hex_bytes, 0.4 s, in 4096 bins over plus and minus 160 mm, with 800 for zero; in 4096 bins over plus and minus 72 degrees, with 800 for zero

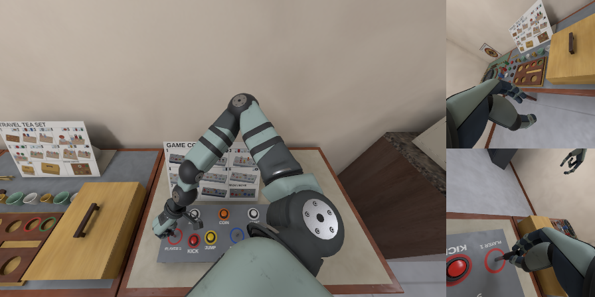R -184 582 121, 1 100 0, -87 0 -50, 5, tips 12 30 105, 20 49 105, 5 47 105, -8 36 47. L -536 406 -173, 0 100 0, 79 0 -62, 34, tips 13 -16 105, 20 -62 105, 5 -62 106, -8 -34 55. Base. Head -42 49. Camera 1519, 0 76 65, 100 0 0

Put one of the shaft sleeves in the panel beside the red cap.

8088058577F67FC92CFFF800800800800800800800800800800800800800800800800800800955800800800800800800800800800800800800800800800800800
